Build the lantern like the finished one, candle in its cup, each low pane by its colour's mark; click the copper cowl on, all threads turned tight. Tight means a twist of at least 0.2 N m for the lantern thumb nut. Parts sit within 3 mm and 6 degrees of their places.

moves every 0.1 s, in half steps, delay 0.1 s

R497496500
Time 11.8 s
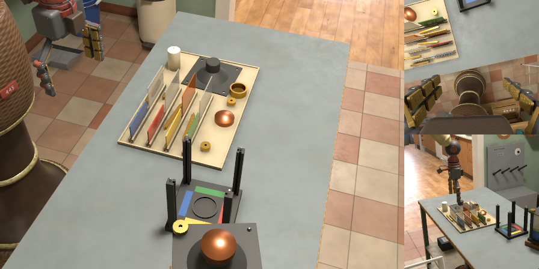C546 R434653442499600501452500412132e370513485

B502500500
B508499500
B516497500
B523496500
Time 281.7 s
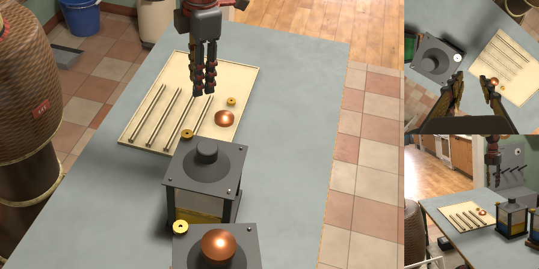C546 R503648436500600500458500591039e419523468

R527532572502464499500
R528536573500462500500
R530534575500462500500
R528534576502462499500
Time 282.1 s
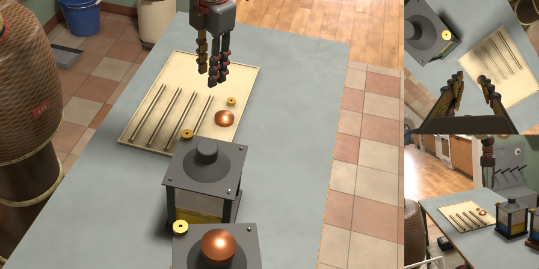C546 R509654450499600500437500577039e424526473

R528536576502462499500
R528536573502464499500
R528536573502464499500
R524540569502462499500
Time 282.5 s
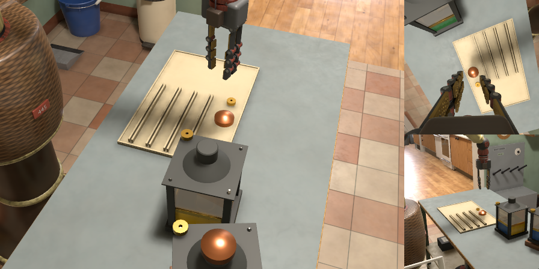C546 R517664468499600500416499554039e433533481

R522542563500462497500
R521548556500462497500
R519552550502462499500
R515558542502462499500
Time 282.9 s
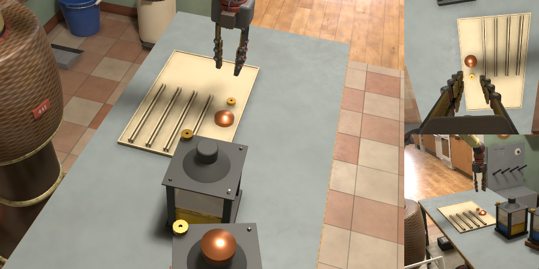C546 R522674482500600500404500527039e441540487

R513562534502464499500
R509566526502464499500
R507570520500464500500
R502566514499466498500
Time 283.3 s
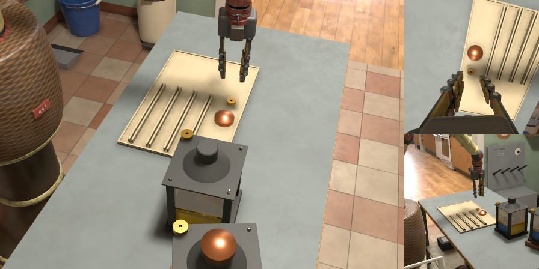C546 R525689489499600500400499499039e448550490

R501560510500470497500
R498542504502478499500
R497528500502486499500
R499510498
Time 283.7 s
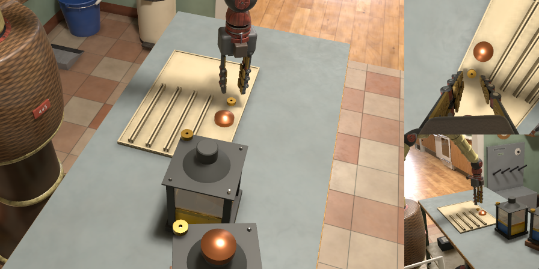C546 R526701491499600500402499479039e452557490

R496502498
R497496500
hold
hold
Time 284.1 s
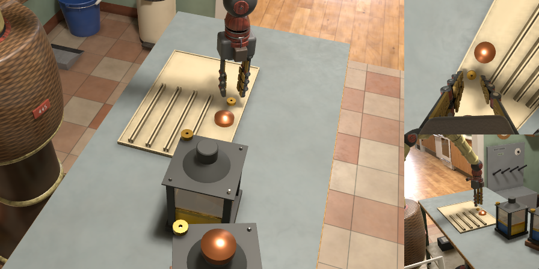C546 R526703491500600500402500478039e452557490

hold
R497508500500496500500
R496520498500490500500
R496530498500488500500
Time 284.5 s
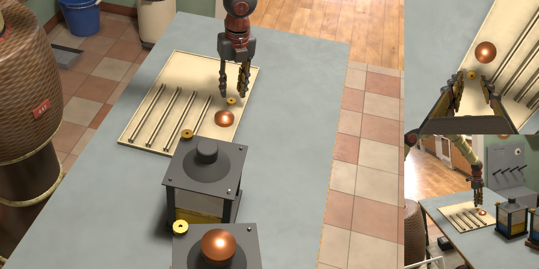C546 R526705491499600500403500475039e453559490

R499530498499490498500
R497528500499494498500
R497522500
R497510500500498500500
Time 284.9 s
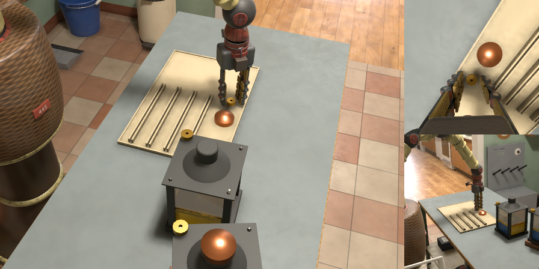C546 R526712491500600500405500470039e455564491

R496500498
R494500500500500500461
hold
hold
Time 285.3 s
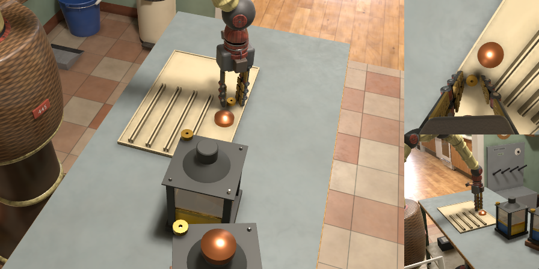C546 R526712491500600500405500469039e455564491

R496500498501500502500
Re512506498
hold
hold
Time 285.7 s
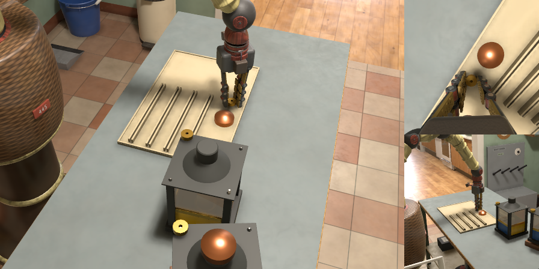C546 R526713491500600500405500469024e456564490

hold
hold
hold
hold
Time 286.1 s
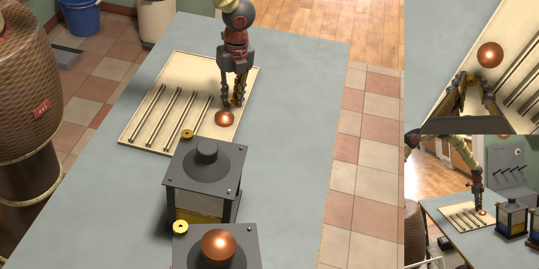C546 R526713491500600500405500469024e456564490

hold
R497486500
R497474500500498500500
R497458497500492500500
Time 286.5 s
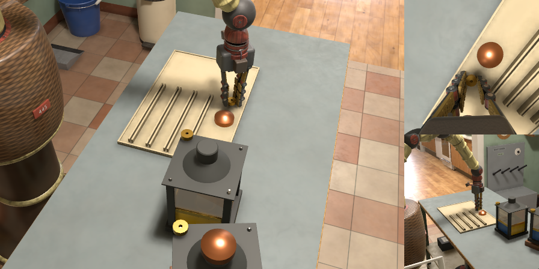C546 R526710491500600500405500469024e455562490

R495444491500484500500
R495426475500478500500
R493416458500472500500
R492420436500468500500
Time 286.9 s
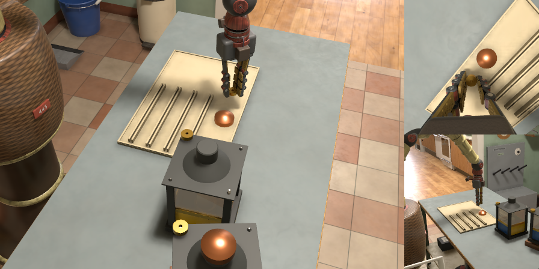C546 R526696486500600500411500454024e449552488

R490432417498468501500
R489442407498470501500
R491448403498470501500
R489452401498470501500
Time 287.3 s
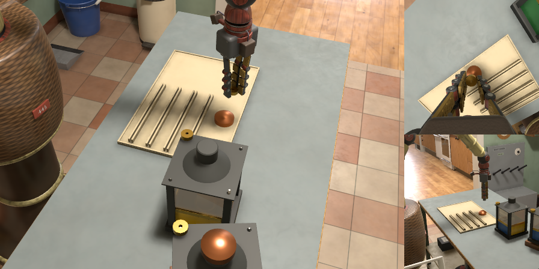C546 R524684467500600500424500434024e444545478

R487452401498472501500
R487450401500472500500
R488450400499470498500
R489452401497470500500
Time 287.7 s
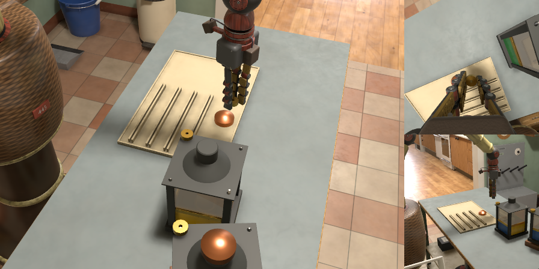C546 R522674445500600501441501419024e439541468

R489452401498472501500
R489452401498472501500
R488452400497470500500
R487452401497470500500
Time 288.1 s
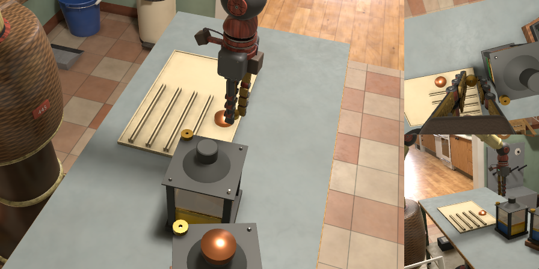C546 R520664424500600500460500408024e436540458

R488450403500472500500
R488450403500472500500
R488452403497470500500
R488458403497468500500
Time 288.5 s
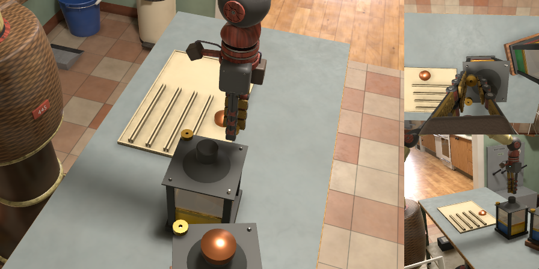C546 R518654402500600500481500402024e434540449

R488468405500468500500
R488494418500468500500
R491518431497468500500
R494542456497468500500
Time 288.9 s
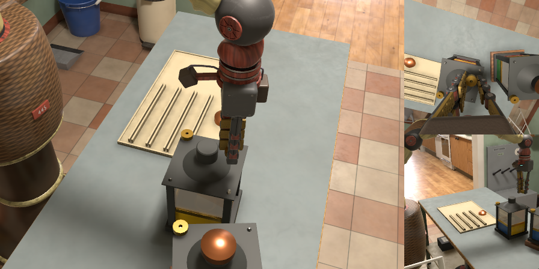C546 R516653384500600501506501400024e434546440

R496554474499472498500
R497550490499480498500
R496534498499488498500
R496514501
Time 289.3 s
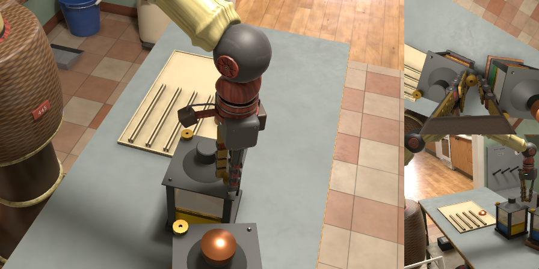C546 R516664380500600500522500402024e436552436

R497502503500498500500
R498496501
hold
hold
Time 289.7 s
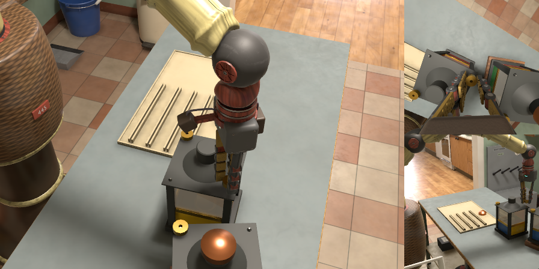C546 R516664380500600500522500403024e436552436

hold
hold
R497496503
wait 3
R497506503
R497516503
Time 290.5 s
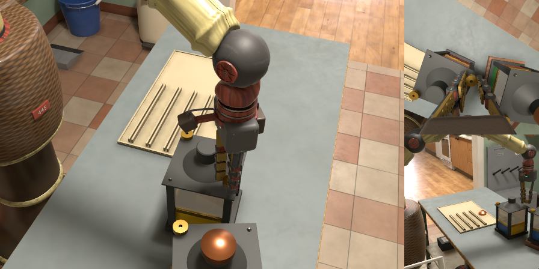C546 R516665381500600500522500403024e436552436

R497520503
R497516500
R497514500
R497512500
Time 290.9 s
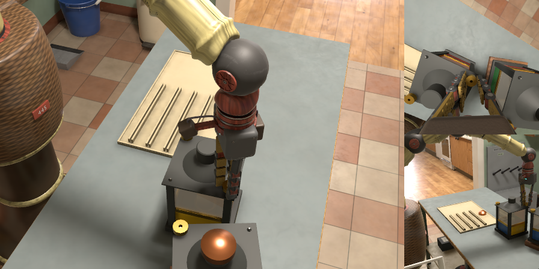C546 R516669381500600500522500403024e437554436

hold
hold
R496508501
R494492502
